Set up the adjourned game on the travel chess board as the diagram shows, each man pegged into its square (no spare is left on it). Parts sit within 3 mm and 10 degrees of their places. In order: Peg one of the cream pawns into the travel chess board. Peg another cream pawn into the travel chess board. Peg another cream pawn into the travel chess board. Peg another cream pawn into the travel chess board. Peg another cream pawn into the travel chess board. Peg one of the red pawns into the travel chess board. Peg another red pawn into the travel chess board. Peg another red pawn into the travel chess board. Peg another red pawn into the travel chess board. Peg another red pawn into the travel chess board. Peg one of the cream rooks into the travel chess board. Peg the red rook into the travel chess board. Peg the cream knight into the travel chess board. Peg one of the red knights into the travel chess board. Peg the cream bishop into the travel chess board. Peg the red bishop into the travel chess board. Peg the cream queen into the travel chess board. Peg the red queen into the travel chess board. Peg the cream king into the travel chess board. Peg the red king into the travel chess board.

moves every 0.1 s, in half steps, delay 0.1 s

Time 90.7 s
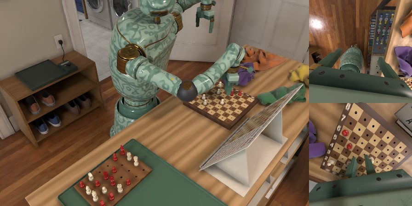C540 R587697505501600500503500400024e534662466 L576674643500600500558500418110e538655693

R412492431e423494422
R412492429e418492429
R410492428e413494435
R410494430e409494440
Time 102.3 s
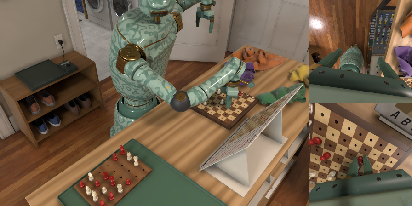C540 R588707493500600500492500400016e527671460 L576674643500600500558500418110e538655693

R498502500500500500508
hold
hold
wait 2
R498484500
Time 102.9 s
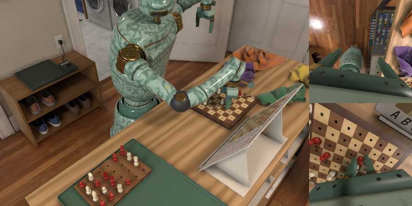C540 R588707493500600500492500400025e527671460 L576674643500600500558500418110e538655693

R498468500
R500462500
R496468500
R474474485
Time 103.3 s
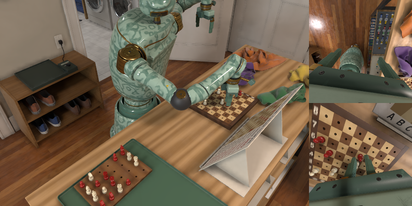C540 R588702493500600500492500400024e528667459 L576674643500600500558500418110e538655693

R450478466
R426480448500498500500e439490442
R413484441e423494438
R407488438500498502500e413494439
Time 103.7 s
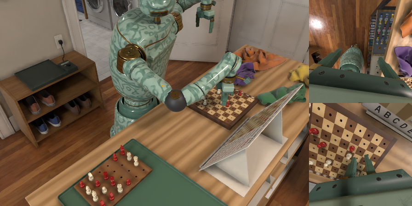C540 R579697487501600500492500400024e520663450 L576674643500600500558500418110e538655693

R407490438e408492444
R407490438500498502500e403492452
R405490438e398490459
R405490438502498502500e395490467
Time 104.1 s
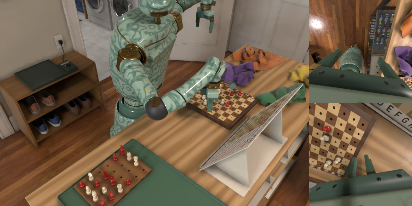C540 R560695473501600500494500400024e500662438 L576674643500600500558500418110e538655693

R407492438e392490475
R407492438500498502500e389488482
R407492438500498502500e388486492
R405494438500498502500
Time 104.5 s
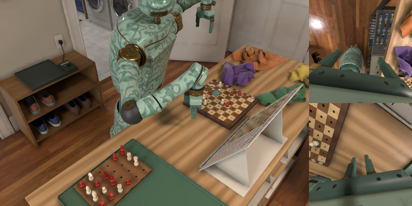C540 R537693458501600500495500400024e470660431 L576674643500600500558500418110e538655693

R405494436500498502500
R407494436500498502500
R407494438500498502500
R407494438500498502500
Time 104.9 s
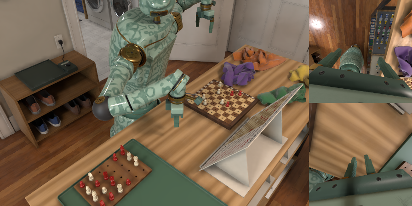C540 R520692446501600500497500400024e451655433 L576674643500600500558500418110e538655693

R409494438500498500500
R409496438500498500500e413446552
R407496438
R407496438500498500500
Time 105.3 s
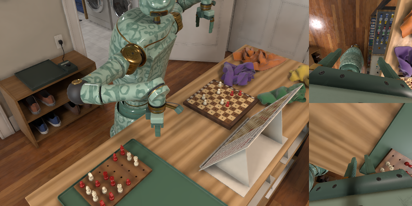C540 R501691432500600500498500400024e429642442 L576674643500600500558500418110e538655693

R409496438
R409498438500498502500e459490539
R409498438498496502500e466500534
R409502438e472506527
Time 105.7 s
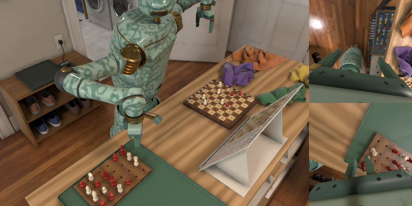C540 R481690418500600501500501400024e417636452 L576674643500600500558500418110e538655693

R409506438
R409510436500498502500
R409512436
R409512438498498500500e494518503
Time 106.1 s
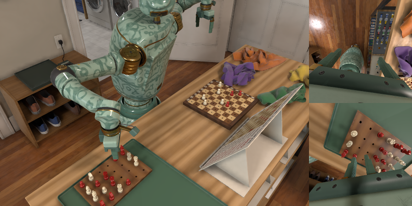C540 R461691404500600500501500400024e412637457 L576674643500600500558500418110e538655693

R411512439498498500500e498522498
R415512441498498502500e505518491
R424512446e512514481
R441508456498498502500e512514483
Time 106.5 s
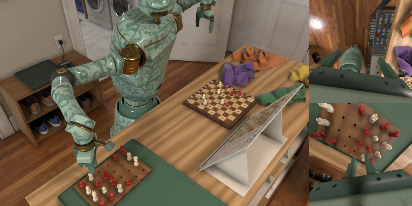C540 R442694391501600500503500400024e412641457 L576674643500600500558500418110e538655693

R458506469
R478504483
hold
hold
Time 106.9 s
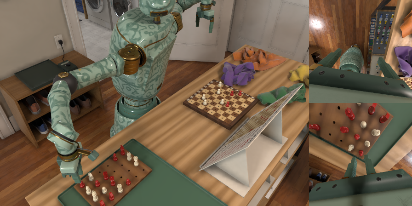C540 R432696384501600500503500400024e414643454 L576674643500600500558500418110e538655693

R502498500
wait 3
R502498500
hold
hold
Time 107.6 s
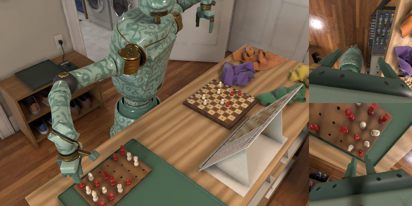C540 R432696384500600500504500400024e414643454 L576674643500600500558500418110e538655693

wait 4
R500516498
R500534498
R500542500
R500540500
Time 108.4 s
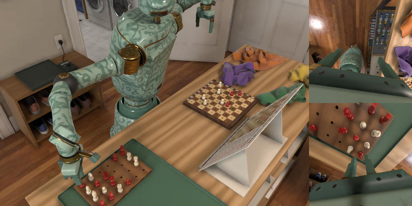C540 R433699384500600500504500400024e414644454 L576674643500600500558500418110e538655693

R500532500
R500524502
R500514502
R500506500
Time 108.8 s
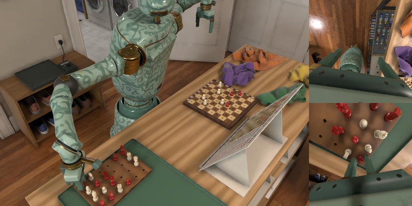C540 R433707384500600500504500400024e414645454 L576674643500600500558500418110e538655693

hold
hold
R500498502500500500476
hold
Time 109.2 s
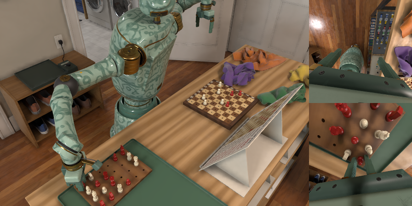C540 R433708384500600500504500400020e414645454 L576674643500600500558500418110e538655693

R498500500
hold
hold
hold
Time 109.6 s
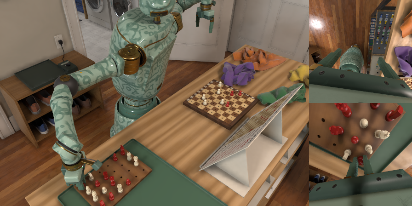C540 R433708384500600500503500400017e414645454 L576674643500600500558500418110e538655693

R500486500
R500470500
R500450500
R504438502e500492502
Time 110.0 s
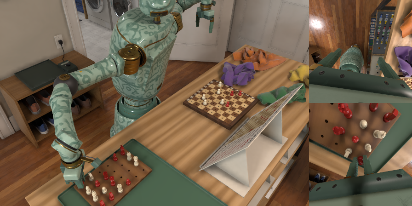C540 R433703384500600500503500400017e414645454 L576674643500600500558500418110e538655693

R526450517
R552472533
R575484548
R592490558
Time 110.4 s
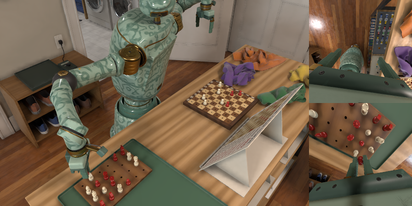C540 R440694389500600499504499400017e413642455 L576674643500600500558500418110e538655693

R597494562e500490502
R599494563e507494493
R599494563e512494487
R597496562e519496480
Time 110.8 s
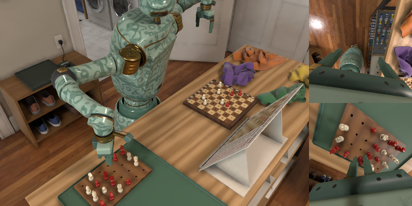C540 R461693402499600499504499400017e413639456 L576674643500600500558500418110e538655693

R597496560
R599498561
R599498563
R599498563
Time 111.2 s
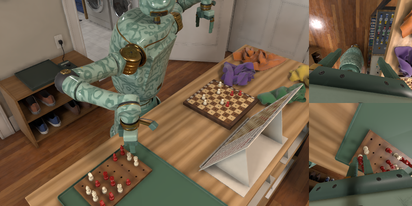C540 R482692415499600499504499400017e418638451 L576674643500600500558500418110e538655693

R599498563
R597498560
R595500560
R597500560
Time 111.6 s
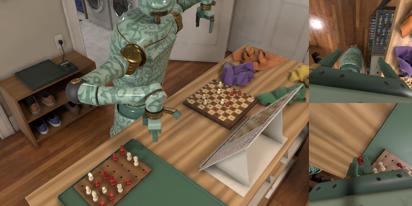C540 R503692428500600499504499400017e430642442 L576674643500600500558500418110e538655693

R598500558
R598500558e607552465
R597500560
R597500560
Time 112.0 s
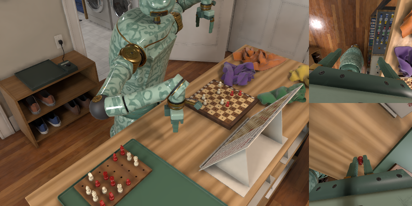C540 R524692441500600500504500400017e451655433 L576674643500600500558500418110e538655693

R595504560
R595504560
R595502560
R598502558
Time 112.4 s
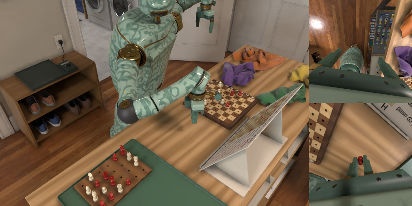C540 R545693455499600500504500400017e477659432 L576674643500600500558500418110e538655693

R598504558e607512527
R596506558e604514537
R596508558500500498500
R596508558
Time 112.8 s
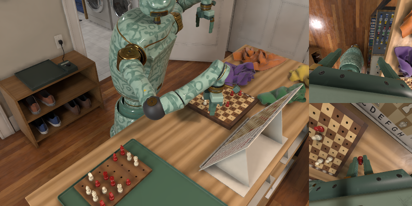C540 R568694469499600500504500400017e506661441 L576674643500600500558500418110e538655693

R592508556
R582506551
R564506538e557512547
R545504528
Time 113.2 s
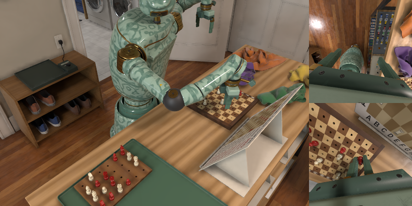C540 R584695480499600500504500400017e520661450 L576674643500600500558500418110e538655693

R523504513500500498500
hold
hold
hold
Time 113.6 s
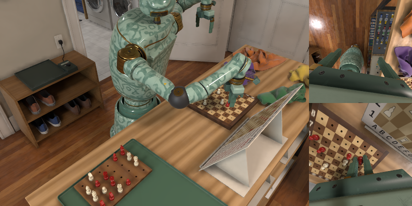C540 R589696482500600500504500400017e525662455 L576674643500600500558500418110e538655693

R500500500
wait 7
R498498500
hold
hold
hold
R498522502
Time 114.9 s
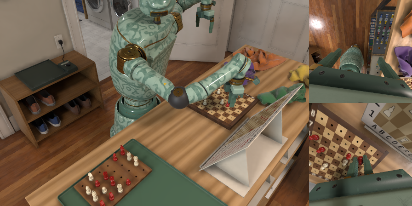C540 R589696482500600500504500400017e525662455 L576674643500600500558500418110e538655693

R498544502
R498542502
R500526500
R500518500
